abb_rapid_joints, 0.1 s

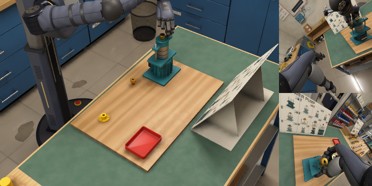R joints 103 -5 -97 65 77 -112 127, 580 18 239, 0 0 -100, 44 -90 0, 26, tips 15 26 124, 24 67 126, 6 67 126, -10 40 65, -21 39 59. L joints 82 87 -45 130 93 -88 34, 392 329 331, 0 0 -100, -99 17 0, 96, tips 15 12 123, 21 -106 124, 4 -106 125, -13 -107 122, -28 -104 102. Torso joints 725. Base. Camera 908 -1399 1261, -23 68 -70, 96 29 -3
T_ROB_R: MoveAbsJ [103.2,-4.8,-97.1,65.0,76.6,-112.4,127.4], vmax, fine, tool0;
T_ROB_R: g_MoveTo 25.7;
T_ROB_R: Set_thumb [15.1,26.4,124.1];
T_ROB_R: Set_index [23.7,66.6,125.5];
T_ROB_R: Set_middle [6.5,67.5,125.5];
T_ROB_R: Set_ring [-9.6,40.2,65.0];
T_ROB_R: Set_little [-21.1,38.7,58.6];
T_ROB_L: MoveAbsJ [82.3,87.0,-45.2,130.2,93.1,-88.0,34.4], vmax, fine, tool0;
T_ROB_L: g_MoveTo 96.0;
T_ROB_L: Set_thumb [15.1,12.0,123.1];
T_ROB_L: Set_index [21.1,-105.7,124.2];
T_ROB_L: Set_middle [4.0,-106.2,125.3];
T_ROB_L: Set_ring [-12.5,-106.9,121.5];
T_ROB_L: Set_little [-28.1,-104.4,102.2];
Set_torso [724.7];
Set_base [0.0,0.0,0.0];

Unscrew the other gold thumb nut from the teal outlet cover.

T_ROB_R: MoveAbsJ [102.5,-6.6,-96.5,60.7,77.8,-115.1,130.5], vmax, fine, tool0;
T_ROB_R: g_MoveTo 7.3;
T_ROB_R: Set_thumb [14.7,29.7,124.0];
T_ROB_R: Set_index [23.7,63.1,125.4];
T_ROB_R: Set_middle [6.5,62.5,125.5];
T_ROB_R: Set_ring [-9.9,40.2,66.5];
T_ROB_R: Set_little [-20.7,38.6,59.2];
T_ROB_L: MoveAbsJ [82.4,87.0,-45.2,130.3,93.2,-88.1,34.5], vmax, fine, tool0;
